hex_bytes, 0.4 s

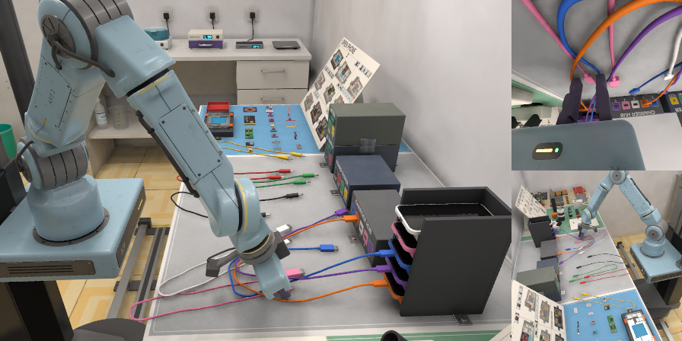R 43 515 518, 41 91 11, -24 0 97, 22. Base. Camera 532, 0 48 87, 100 0 0

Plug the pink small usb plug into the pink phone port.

8027F67FA8067F97FFFFF800800800
